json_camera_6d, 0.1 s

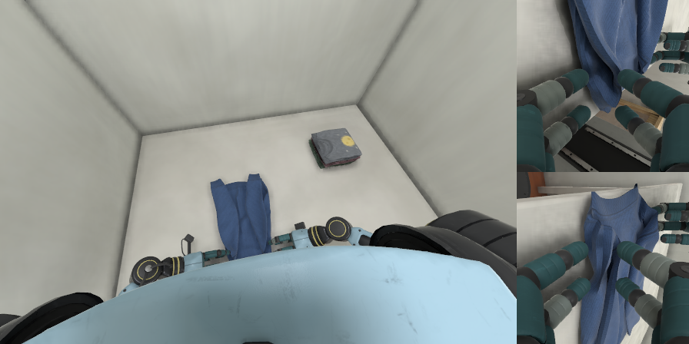R 60 262 593, -80 43 42, -56 -31 -77, 22, tips 19 -19 131, 19 19 131, -19 19 131, -19 -20 131. L -114 294 574, 80 14 58, 56 -51 -65, 23, tips 19 20 131, 19 -19 131, -19 -19 131, -19 19 131. Base. Camera 1479, 0 -50 -87
{"right": {"position": [0.060, 0.262, 0.593], "rotation": [0.199, 0.849, -0.489, -0.563, -0.309, -0.767], "gripper": 0.022, "thumb": [0.019, -0.019, 0.131], "index": [0.019, 0.019, 0.131], "middle": [-0.019, 0.019, 0.131], "ring": [-0.019, -0.020, 0.131]}, "left": {"position": [-0.114, 0.294, 0.574], "rotation": [-0.202, -0.851, 0.485, 0.563, -0.506, -0.654], "gripper": 0.023, "thumb": [0.019, 0.020, 0.131], "index": [0.019, -0.019, 0.131], "middle": [-0.019, -0.019, 0.131], "ring": [-0.019, 0.019, 0.131]}, "base": [0.000, 0.000, 0.000]}

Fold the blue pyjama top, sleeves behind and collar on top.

{"right": {"position": [0.078, 0.256, 0.591], "rotation": [0.199, 0.850, -0.488, -0.563, -0.309, -0.767], "gripper": 0.022, "thumb": [0.018, -0.019, 0.131], "index": [0.019, 0.019, 0.131], "middle": [-0.019, 0.019, 0.131], "ring": [-0.019, -0.019, 0.131]}, "left": {"position": [-0.131, 0.294, 0.568], "rotation": [-0.202, -0.851, 0.485, 0.563, -0.506, -0.653], "gripper": 0.023, "thumb": [0.019, 0.020, 0.131], "index": [0.019, -0.019, 0.131], "middle": [-0.019, -0.019, 0.131], "ring": [-0.019, 0.020, 0.131]}, "base": [0.000, 0.000, 0.000]}
